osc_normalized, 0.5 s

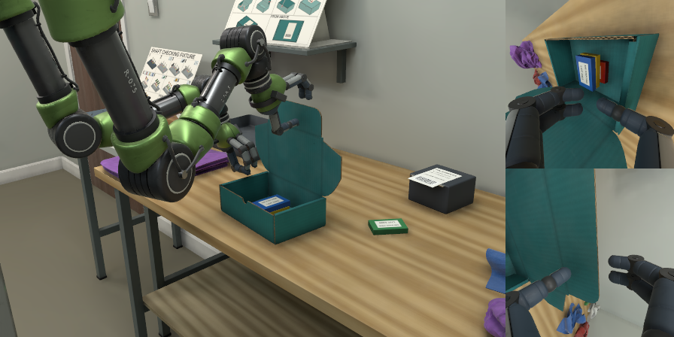R 638 -38 269, 88 3 -48, 48 2 88, 48, tips 0 -33 129, 12 32 131, -12 32 131. L 560 76 102, 14 -72 -68, 16 69 -70, 16, tips 0 17 129, 12 -16 130, -12 -16 130. Base. Camera -138 -955 575, 53 77 -35, 82 -58 -4

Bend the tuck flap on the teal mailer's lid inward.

[0.004, -0.002, -0.002, -0.002, 0.002, -0.014, 0.23, 0.000, 0.000, 0.000, 0.000, 0.000, 0.000, 0.000, 0.000, 0.000, -0.003, -0.004, 0.003, 0.000, 0.000, 0.000, 0.74, 0.000, 0.000, 0.000, 0.000, 0.000, 0.000, 0.000, 0.000, 0.000, 0.000, 0.000, 0.000]
